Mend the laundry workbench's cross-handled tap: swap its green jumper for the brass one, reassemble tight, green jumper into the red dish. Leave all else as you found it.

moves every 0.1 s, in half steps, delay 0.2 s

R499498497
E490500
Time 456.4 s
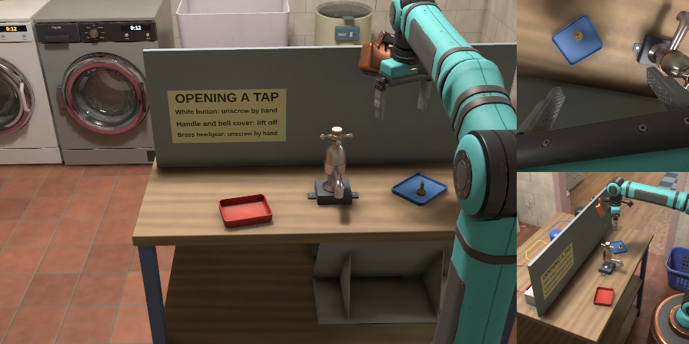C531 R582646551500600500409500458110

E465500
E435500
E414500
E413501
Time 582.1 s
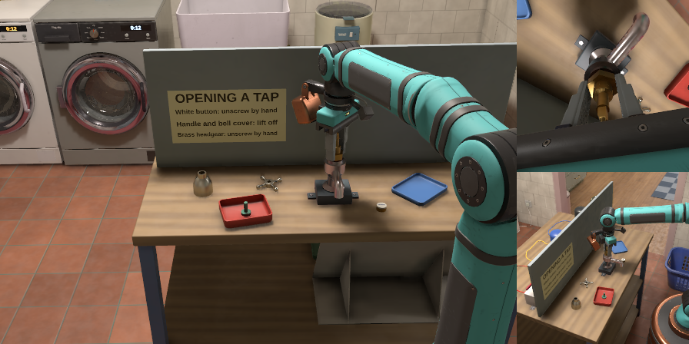C531 R544671546500600500436500423033

R501498498500642500500
R500498500500642500500
R500498500500642500500
R502498499500640500500
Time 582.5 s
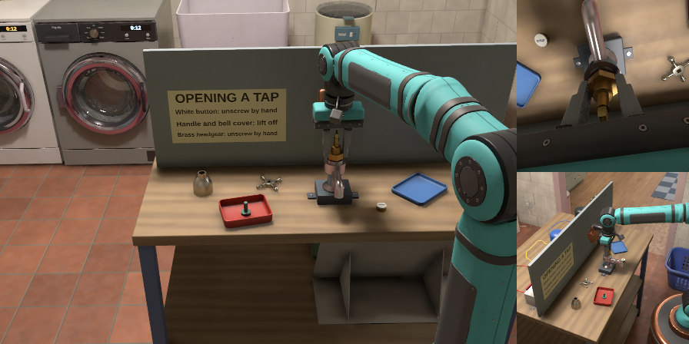C531 R544671546500600500400500496033

R502498499500640500500
R502498499500642500500
R501498498500642500500
R501498498500642500500
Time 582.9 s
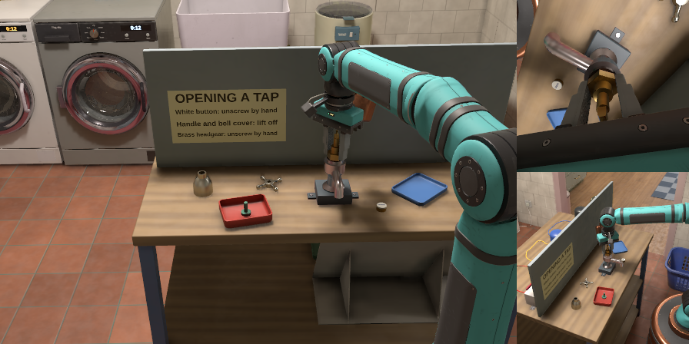C531 R544671546500600500430500571033

R501498498500642500500
R502498498500642500500
R502498500500640500500
R502498499500628500500
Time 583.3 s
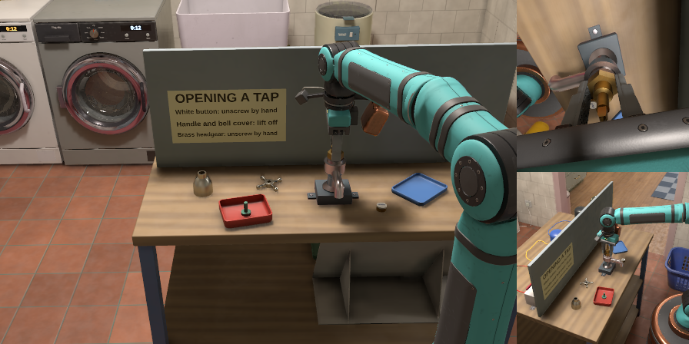C531 R544671546500600500505500600033

R502498499500598500500
R501498499500566500500
R501498498500534500500
hold
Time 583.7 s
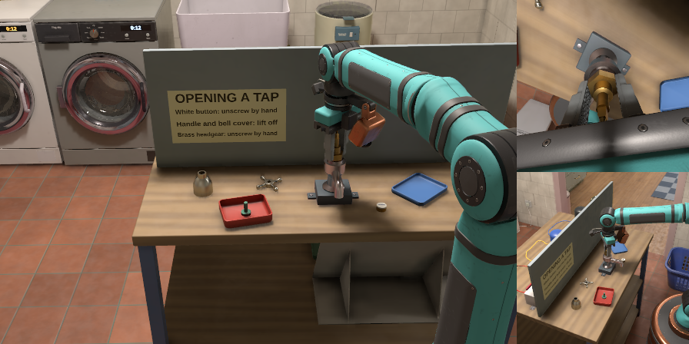C531 R544671547500600500579500562033

hold
hold
R501498498500500500525
hold
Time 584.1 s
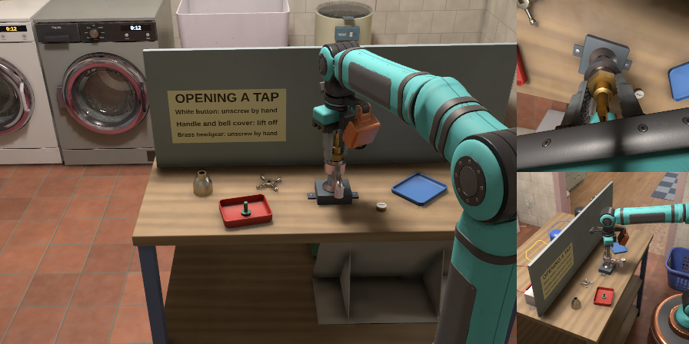C531 R544671547500600500587500550033

hold
hold
hold
R501496498500488500500
